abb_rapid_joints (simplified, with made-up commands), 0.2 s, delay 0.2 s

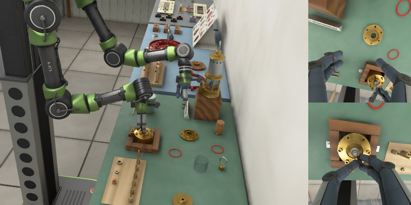R joints -16 -2 108 34 -99 102, 430 -71 950, 5 -10 -99, 19 -98 11, 0, tips 0 -10 145, 12 9 147, -12 5 145. L joints -8 23 86 38 -93 116, 609 80 1022, 0 0 -100, 19 -98 0, 74, tips 0 46 145, 12 -45 147, -12 -45 146. Torso joints 759. Base. Camera 532 -1344 1901, -3 84 -54, 99 9 8
T_ROB_R: MoveAbsJ [-16.3,-2.1,107.7,34.0,-98.6,101.8], v10, fine, tool0;
T_ROB_R: g_MoveTo 0.0;
T_ROB_R: Set_thumb [0.0,-9.5,145.0];
T_ROB_R: Set_index [11.5,9.4,147.3];
T_ROB_R: Set_middle [-11.5,5.0,145.1];
T_ROB_L: MoveAbsJ [-7.9,23.1,85.9,37.6,-92.7,116.4], v10, fine, tool0;
T_ROB_L: g_MoveTo 74.2;
T_ROB_L: Set_thumb [0.0,46.3,145.5];
T_ROB_L: Set_index [11.5,-45.1,146.7];
T_ROB_L: Set_middle [-11.5,-44.9,146.2];
Set_torso [758.9];
Set_base [0.0,0.0,0.0];

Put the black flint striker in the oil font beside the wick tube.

T_ROB_R: MoveAbsJ [-16.5,-2.3,106.3,33.6,-97.1,100.9], v30, fine, tool0;
T_ROB_R: g_MoveTo 0.4;
T_ROB_R: Set_thumb [0.0,-6.0,143.4];
T_ROB_R: Set_index [11.5,3.4,145.3];
T_ROB_R: Set_middle [-11.5,5.4,145.7];
T_ROB_L: g_MoveTo 74.9;
T_ROB_L: Set_thumb [0.0,46.8,145.4];
T_ROB_L: Set_index [11.5,-45.2,146.2];
T_ROB_L: Set_middle [-11.5,-45.3,146.2];
